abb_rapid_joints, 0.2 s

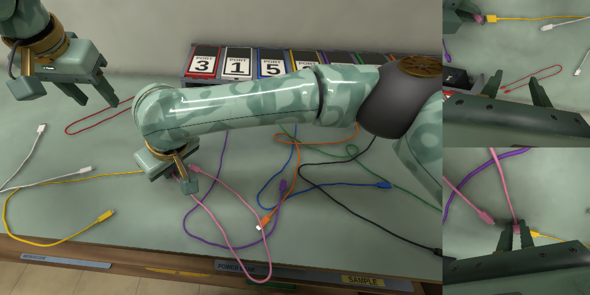R joints 104 -6 -98 93 102 -86 77, 439 146 834, 17 20 -96, -76 65 0, 15. L joints 115 63 -84 120 126 -113 94, 502 282 972, 26 0 -97, 0 100 0, 55. Torso joints 203. Base. Head 6 52. Camera 202 7 1229, 62 6 -78, 10 -100 0
T_ROB_R: MoveAbsJ [103.9,-5.5,-97.5,93.1,101.9,-86.5,77.3], vmax, fine, tool0;
T_ROB_R: g_MoveTo 15.0;
T_ROB_L: MoveAbsJ [115.0,62.9,-84.2,119.7,126.0,-113.0,93.9], vmax, fine, tool0;
T_ROB_L: g_MoveTo 54.7;
Set_torso [203.5];
Set_base [0.0,0.0,0.0];
Set_head [5.6,51.6];

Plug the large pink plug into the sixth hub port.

T_ROB_R: MoveAbsJ [103.6,-5.4,-97.8,93.1,101.3,-86.2,77.1], vmax, fine, tool0;
T_ROB_R: g_MoveTo 0.5;
T_ROB_L: MoveAbsJ [115.0,62.8,-84.2,119.5,126.1,-113.0,93.8], vmax, fine, tool0;
Set_base [0.0,0.1,0.0];
Set_head [5.8,51.6];
